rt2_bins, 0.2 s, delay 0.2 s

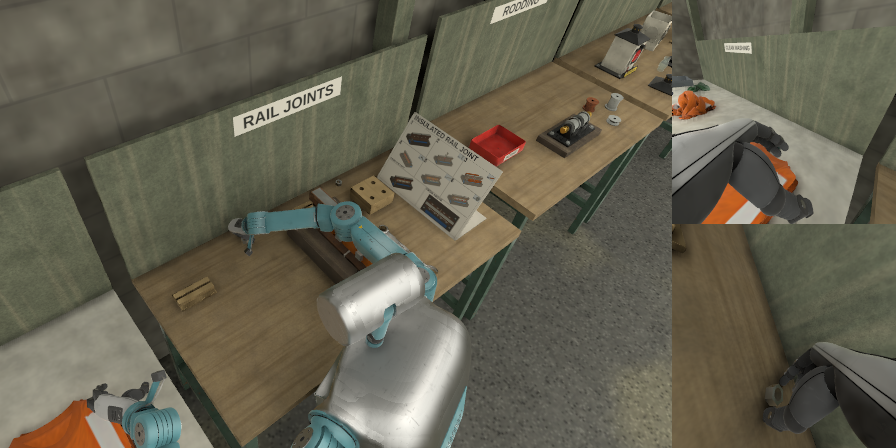R 727 -318 17, 1 -35 -94, 100 1 0, 23, tips 15 20 125, 16 74 126, 6 44 74. L 549 332 243, 45 -54 -71, -77 -64 0, 71, tips 16 -3 124, 24 -90 125, 6 -90 125. Base. Camera -15 534 1329, 29 -61 -74, -86 -50 8

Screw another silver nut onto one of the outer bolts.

0 128 128 128 128 128 128 216 128 131 128 128 126 128 128 128 128 128 128 128 128 128 128 66 128 128 128 128 128 128 128 128 128 128 128 128
